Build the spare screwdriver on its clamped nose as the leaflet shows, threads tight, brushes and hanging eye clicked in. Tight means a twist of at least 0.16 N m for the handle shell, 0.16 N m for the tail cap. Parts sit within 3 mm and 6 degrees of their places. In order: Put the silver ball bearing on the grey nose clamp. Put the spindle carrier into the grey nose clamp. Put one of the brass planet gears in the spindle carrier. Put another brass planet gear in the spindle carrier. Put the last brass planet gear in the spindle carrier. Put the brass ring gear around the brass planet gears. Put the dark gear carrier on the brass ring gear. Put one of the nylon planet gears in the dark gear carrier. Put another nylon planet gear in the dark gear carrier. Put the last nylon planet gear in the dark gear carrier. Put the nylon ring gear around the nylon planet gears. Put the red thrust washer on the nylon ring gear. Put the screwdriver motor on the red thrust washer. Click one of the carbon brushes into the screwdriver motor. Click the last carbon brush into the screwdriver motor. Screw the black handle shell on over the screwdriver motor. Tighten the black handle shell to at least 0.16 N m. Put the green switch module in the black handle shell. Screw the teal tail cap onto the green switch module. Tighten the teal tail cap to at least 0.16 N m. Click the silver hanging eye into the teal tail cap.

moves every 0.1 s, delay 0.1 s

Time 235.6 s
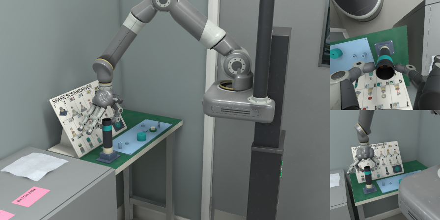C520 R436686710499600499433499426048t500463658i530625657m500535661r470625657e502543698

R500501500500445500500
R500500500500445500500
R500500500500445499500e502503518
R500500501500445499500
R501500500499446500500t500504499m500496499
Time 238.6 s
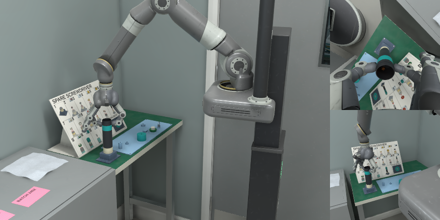C520 R436686710498600500400498501038t500468658i530599675m500530659r470600675e501544687

R500500501500556499500
R500500501500556500500
R500500501500556500500
R500500501500555500500
R500500501501555500500
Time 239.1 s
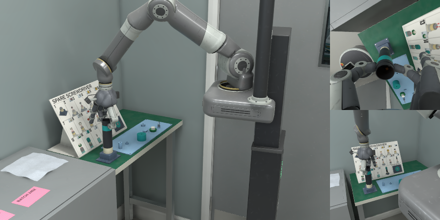C520 R436686710499600500444499583038t500468658i530599675m500530660r470600675e498549673

R500500501501556500500e496517472
R500500501500556500500
R500500501500556500500
R500500501500556500500
R501500501500556500500e496523476
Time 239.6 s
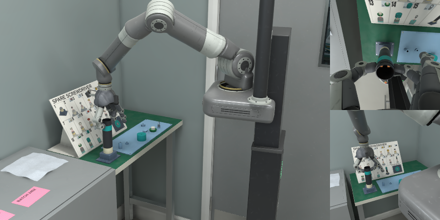C520 R436686710500600501546499589038t500468658i530599675m500530660r470600675e497557658

R501500501500555499500
R500500501500555499500
R500501501500556500500
R501500501500554500500
R501500501500545500500
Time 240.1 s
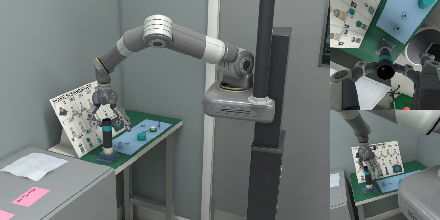C520 R436686710501600500600499491038t500469658i530599675m500530660r470600675e495570646

R500501501500533499500
R500500501500517499500
R500500501500505500500
hold
hold
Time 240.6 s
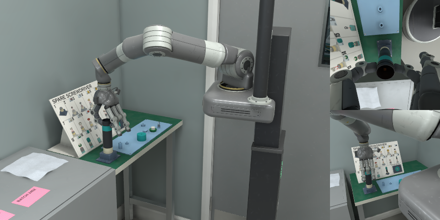C520 R436686710501600500582499442038t500469658i530599675m500530660r470600675e495577642

Rt500505498m500492498
Rt500500499m500499500
Rt500498500m500501500
Rt500497500m500502500
Rt500496500m500503500
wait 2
Ri500509494r500509494
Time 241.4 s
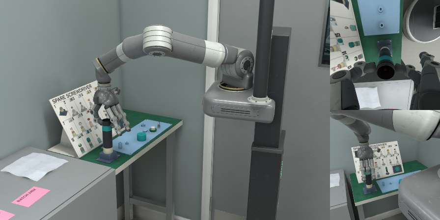C520 R436686710501600500582499443046t500465658i530599675m500534660r470600675e495576642

R501500500500493500500i500514491r500514491
R501500500500481500500t500499501i500515490r500519487
R500500500500467500500i500516489r500516489
R500500500500454500500i500512491r500511492e501483512
R500499500500446500500i500508493r500506495
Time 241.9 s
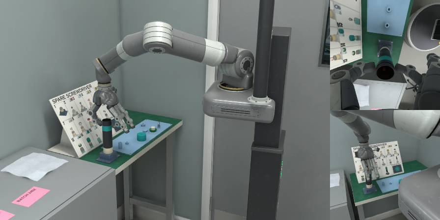C520 R436686710501600500595499468048t500464658i530616664m500535660r470618662e495573645

R500499500500444500500
R500499501500445500500i500502498r500502498
R500500500500445500500i500503497
R500500500500444500500i500503497
R500499500500444500500i500505496r500503497
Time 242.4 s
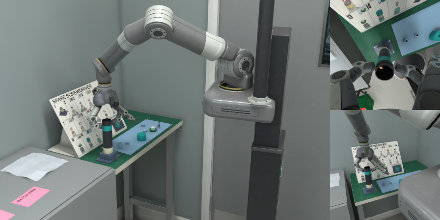C520 R436686710501600501574499567048t500463659i530621661m500535660r470623659e496561655

R500499500500445500500i500505496
R500500500500445500500
R500500500500444500500e503487523
R501500500500444500500
R501500500500445499500
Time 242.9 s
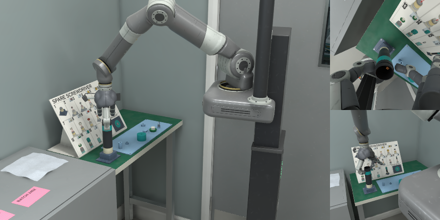C520 R436686710499600502476498597048t500463659i530624658m500535660r470623659e498551669

R500499500500445499500
R500499500499445500500
R500500500499444500500
R501500501500444500500
R500500500500445500500
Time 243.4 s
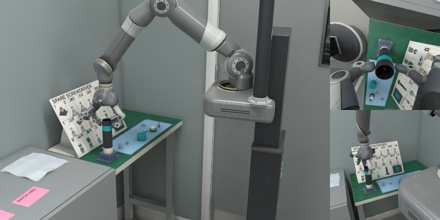C520 R436686710499600500403499524048t500463659i530625657m500535660r470622659e500545684

R500500499500445500500e502498521
R500500500500445500500
R500499500500445500500
R500499501500444500500
R500500501500444500500
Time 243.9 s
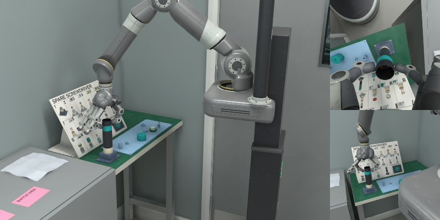C520 R436686710499600499432499426048t500463659i530625657m500535660r470622659e502544696

R500500500500445499500
R500500500500445499500e502503518
R500500500499445500500
R501500500499444500500
R501500500500444500500
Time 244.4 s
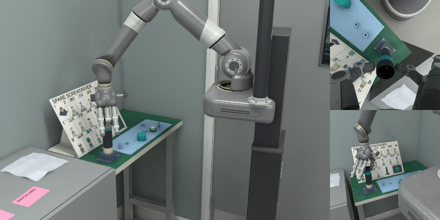C520 R436686710501600499533499406048t500463659i530625657m500535660r470622659e503545708

R500501500500451500500t500504499m500495499r500502498
R500501500500462500500
R500500500500475500500m500496500
R500499500500490500500t500504500m500501500
Rt500502500m500499500
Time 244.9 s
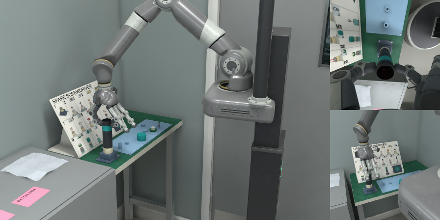C520 R436686710501600500590499457042t500466658i530625657m500532660r470622660e504546717

R500500500t500504499i500498501m500493498r500502498
Rt500507497i500495505m500487495r500498502
Rt500509496i500493506m500484493r500494505
Rt500509496i500492506m500485494r500492506
R500499500500506500500t500510496i500492506m500484493r500492506
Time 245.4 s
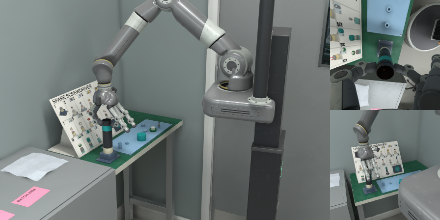C520 R436686710501600500592499461039t500468658i530621660m500530660r470620662e504547717

R500499500500518500500t500510496i500492506m500483493r500493505e498497491
R500499500500533500500t500511496i500492505r500493505
R500499500500547500500i500492505
R500499500500555500500i500492505r500497502
R500499500500557500500i500492505r500500499
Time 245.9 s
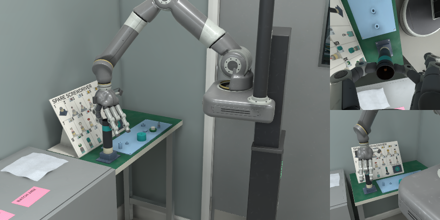C520 R436686710501600499564499423038t500469658i530607670m500530659r470608670e503545712

R500500500500557500500
R499500500500557500500i500496502m500482493r500499501e497498477
R499499500500557500500r500493504
R499499500500557500500i500498501r500494504
R499500501500557500500i500498501r500501499
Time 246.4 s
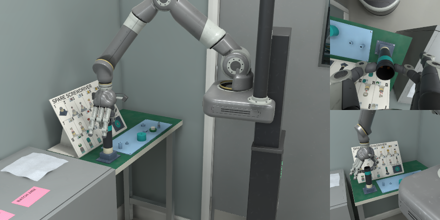C520 R436686710500600498470498404038t500469658i530599675m500530660r470607671e502544700

R499500501500557500500
R499500501500557500500
R499500501500556499500
R499500501500556499500e495506471
R499500501500557500500
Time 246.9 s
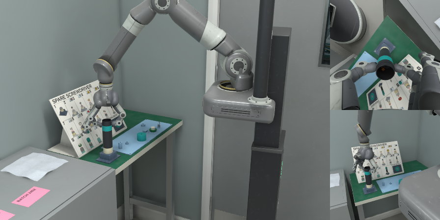C520 R436686710498600499401498483038t500469658i530597676m500530660r470602674e500545688

R500500502501557500500
R500500502500557500500
R500500502500557500500
R500500502500557499500
R500500502500557499500
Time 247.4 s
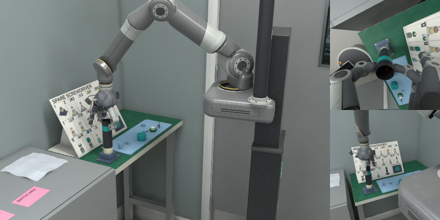C520 R436686710498600500440499580038t500469658i530597676m500530660r470602674e499549673

R501500502500557500500
R501500501501556500500e496519471
R501500501500557499500
R501500501500557500500
R501500501500557500500
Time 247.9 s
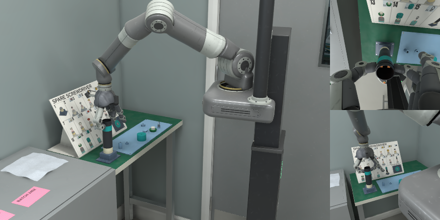C520 R436686710500600501554499584038t500469658i530597676m500530660r470602674e496558658

R501500501500554500500
R500500501500549499500
R501500501500542499500
R500500501500535500500e499517486
R500500500500529500500
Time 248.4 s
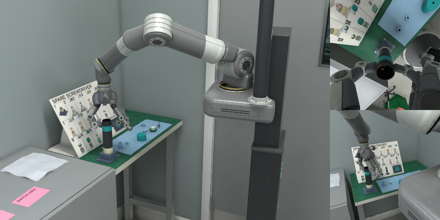C520 R436686710501600500600499503038t500469658i530597676m500530660r470602674e495569648

R500500500500523500500
R500500500500518500500
R500500499500514500500
R500500498500510500500
hold
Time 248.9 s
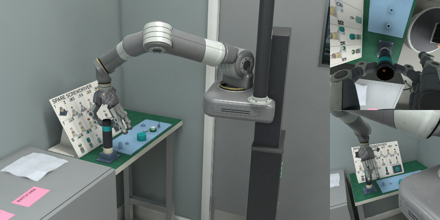C520 R436686711501600500593499464037t500469658i530597676m500530660r470602674e495574644

hold
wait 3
Rt500505498m500491497r500503498
Rt500499500m500499500r500501500
Rt500498500m500501500
Rt500497500m500502500
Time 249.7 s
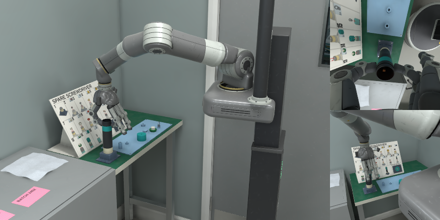C520 R436686711501600500592499460040t500468658i530597676m500531660r470602674e495574644

Rt500497500m500503500r500500501
Rt500496501i500508496m500504501r500506496
Ri500516491m500503501r500513491
Ri500516490r500516488
Ri500512492
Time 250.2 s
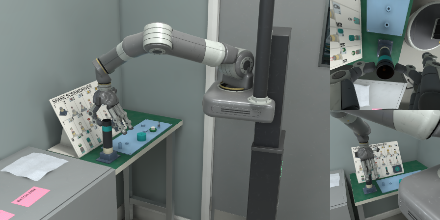C520 R436686710501600500592499460048t500464659i530609670m500535661r470608670e495575643

Rr500508493
Ri500506495r500505496
Ri500505496r500505496
Ri500505496r500504497
R500495501r500505496
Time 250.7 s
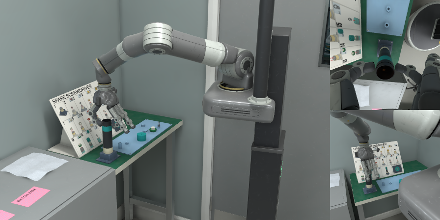C520 R436686710501600500592499460049t500463659i530616665m500536661r470618663e495575644

R500488501i500505496r500505496
R500482500i500505495r500505495
R500479500i500505495r500504496
R502478503t500508499i500504496m500491499
R507476510500499500500t500511499m500488499
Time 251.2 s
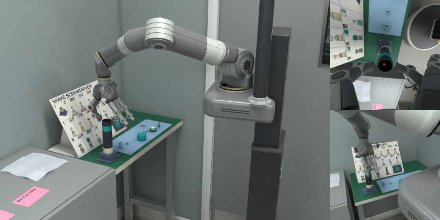C520 R436678710501600500592499460049t500463659i530620661m500535661r470620661e497570644

R514484522500496500500t500510499
R523501536500493500500m500494499
R528515545500492500500t500504500m500496500
R529519547500492500500t500502500m500498500
R530519547500492500500t500498500
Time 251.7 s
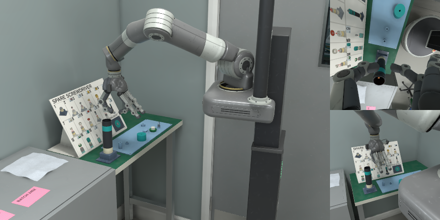C520 R447677728501600500595499470026t500474658i530620661m500523660r470620661e496564652

R530518547500492500500t500501498i500503497m500495497r500503497
R529518546500492500500t500501500i500505496m500499500r500504496e487505536
R529518546500492500500t500503499i500504497m500496499r500503497
R530519546501492500500t500501500i500505496m500502501r500505496
R530518546501492500500
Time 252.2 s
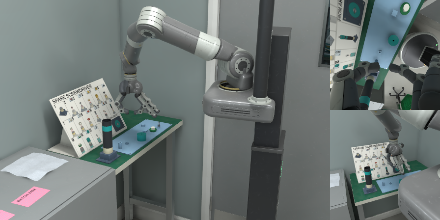C520 R463687753501600500599499486021t500475658i530623659m500519659r470619662e489565672

R530518546500492500500
R529518546500493501500r500504496
R529519546501493501500i500502498
R529519545501492500500
R525523539501493500500r500504496
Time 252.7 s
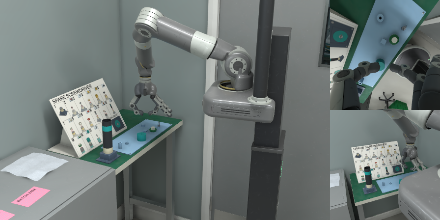C520 R479698779500600500600500501023t500475658i530623659m500522660r470622660e486568698

R518531529500495500500
R511531518500497500500e497524523
R505524507
R501515501
R500507500
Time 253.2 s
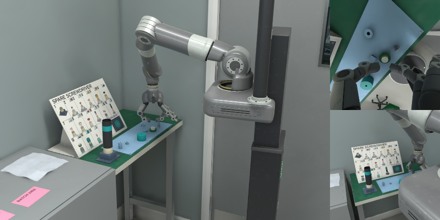C520 R487712790501600499600500508023t500475658i530623659m500522660r470622660e485579715

R500503500
hold
hold
hold
hold
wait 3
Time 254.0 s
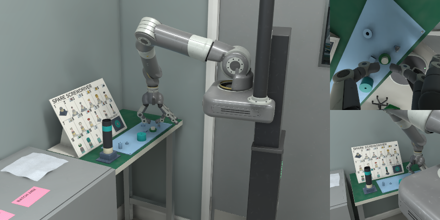C520 R487714790500600500600500508023t500475658i530623659m500522660r470622660e485581715

R500507500
R500514500
R500515500
R500512500
R500507500
hold
